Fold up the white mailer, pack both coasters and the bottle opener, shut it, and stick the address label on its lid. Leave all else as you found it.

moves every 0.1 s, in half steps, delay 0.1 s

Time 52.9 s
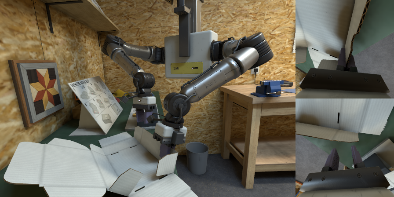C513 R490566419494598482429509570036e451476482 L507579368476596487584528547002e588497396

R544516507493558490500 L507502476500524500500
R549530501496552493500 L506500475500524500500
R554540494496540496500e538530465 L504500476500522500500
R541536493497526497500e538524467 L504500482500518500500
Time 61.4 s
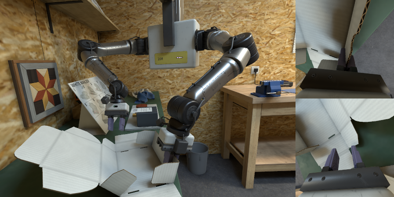C513 R457570409494586449400498508036e414482481 L509580361473596493593528525002e582495403

R473564462499494501500
R510546470504514493500
R534520486508530486500
R541490493510542482500
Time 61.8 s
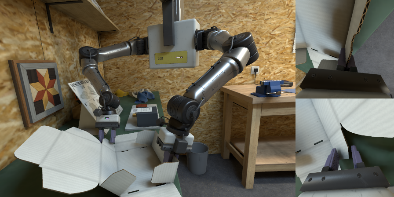C513 R450580404496585447400495499036e416491480 L509580361473596493593528524002e581495403

R541472493511548477500
R541466484511550477500e523490475
R537466477510550479500
R533468470508552480500
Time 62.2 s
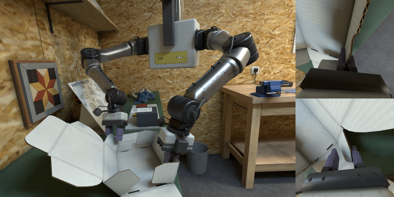C513 R458577402494589455405508530037e420492477 L509580361473596493593528525002e581495403

R528474469508552480500
R521480465507552482500
R516486462506552483500e537506472
R514494455504552484500e545510469
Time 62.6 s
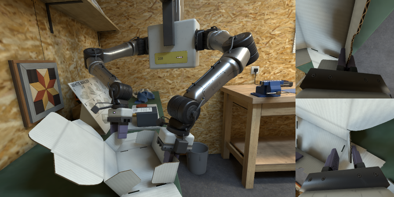C513 R464571396492593464426518564037e426493471 L509580361473596493593528525002e581495403

R514502449503552486500e554518466
R509516441501550487500
R501524436500542489500
R492530446499526493500
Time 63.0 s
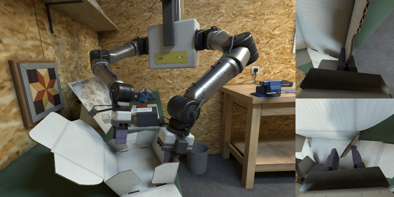C513 R467571384489595472463523590037e438497464 L509580361473596493593528525002e581495403

R483530460497512497500
R486520480
R496504496
R508482517500494503500
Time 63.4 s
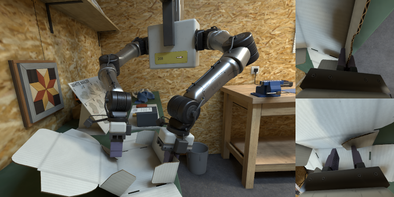C513 R465577375490596473476524594036e449503461 L509580361473596493593528525002e581495403

R517462537500490503500
R517432548503490500500e435444517
R510414547507494496500e439436518
R492438537518496479500
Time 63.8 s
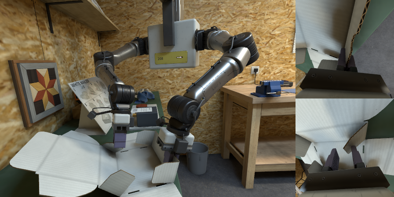C513 R468569382490596473471523593036e439496463 L509580361473596493593528525002e582495403

R473480530531498463500
R463504528538500456500
R465508524537500455500
R470508518530500462500
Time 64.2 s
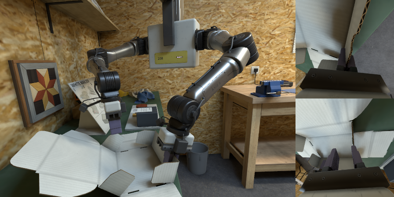C513 R465561388508599488472514595036e433494467 L509580361473596493593528525002e581495403

R479506516523500472500
R487504510513500484500
hold
R500500500
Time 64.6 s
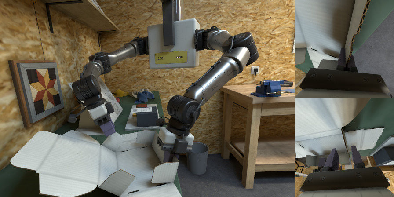C513 R459563392533594508475501597036e435499467 L509580361473596493593528524002e581495403

R500500500501500501500
R500500500
hold
R503504500500500500493
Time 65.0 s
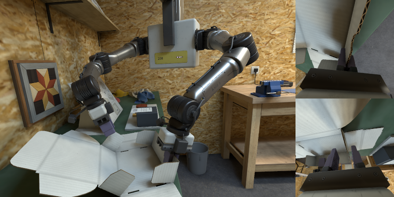C513 R459563392533594509475500597036e435499467 L509580361473596493593528524002e581495403

R507524501 L499500501503500492500
R513548504 L497500500504500482500
R517558506 L494500500507500476500
R517556506 L494500500507500476500
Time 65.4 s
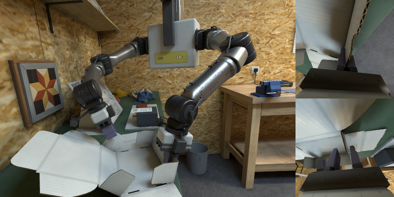C513 R460566392533594509474500597030e438502466 L509580361476597494594524525002e578495403

R520550506 L494500500506500477500
R521544507 L496500499506500477500
R527526507e506508500
R530512507
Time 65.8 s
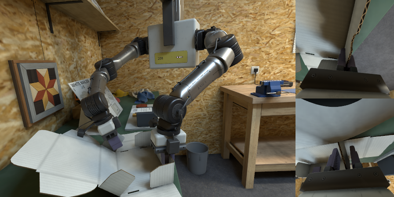C513 R464579393533594509474500597029e442508466 L508580361495600499597505526002e567496406

R533506507499500504500 L501500499500500497500
R535508510499500507500
R533512513497500511500 L501502501
R530514510496500513500
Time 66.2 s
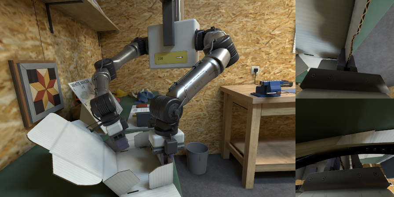C513 R470580394531595508475500597029e441508466 L507579361497600500597503525002e566496406

R524514510496500513500
R521512507497500511500
R518508507497500511500
R517506506497500511500
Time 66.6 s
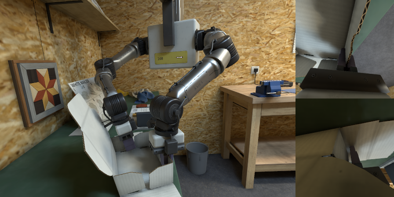C513 R476582396521598505474500597029e441507466 L508580361497600499597503526002e566496406

R511504503
hold
hold
hold
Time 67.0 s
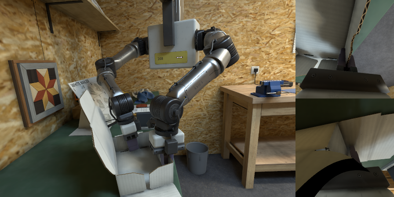C513 R478583397516599504474500597029e442507465 L508580361497600500597503526002e566496406

R500500500500500500471 L500500500500500500500
hold
hold
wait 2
R500502500
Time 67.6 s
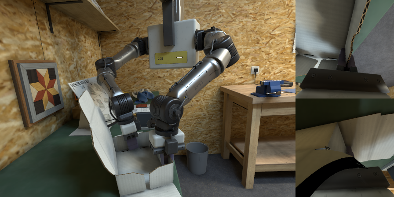C513 R478583397516599504474500597010e442507465 L508580361497600499597503526002e566496406

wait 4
L501500501501500499518
hold
hold
hold
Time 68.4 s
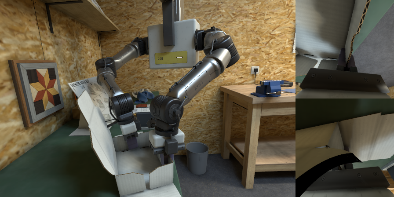C513 R478583397515599504474500597002e442507465 L508580361497600499597503526002e566496406

hold
L500500500500500500500
hold
L500500500
hold
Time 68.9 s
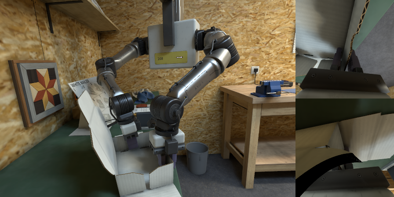C513 R478583397515599504474500597002e442507465 L508580361497600500597503526020e566496406

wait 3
L500488500
L501466499
L501440496e517452486
L501418493
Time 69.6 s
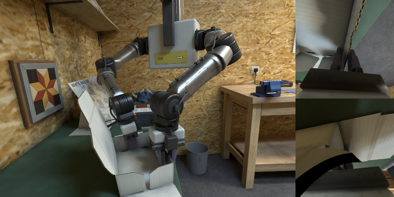C513 R478583397515599504474500597002e442507465 L508575361497600500597503526020e567494405

R489502500500492500500 L499426504500492500500
R467502496500478500500 L497462520500476500500
R451502496500466500500 L493494533503462500500
R443502494500460500500 L492502534506450500500
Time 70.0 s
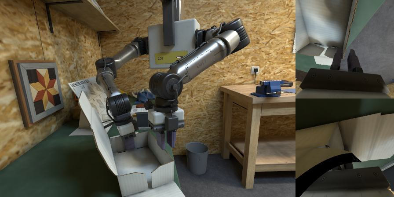C513 R475583396515599505467500594002e442507465 L508563362497600499594503533020e572484402

R448502493500460500500 L494500531506442500500e500488497
R455502492500462500500 L499498527506440500500e507484499
R462502493500466500500 L501500524508440503500e507492496
R469502497500470500500 L506500517511442503500e514498497
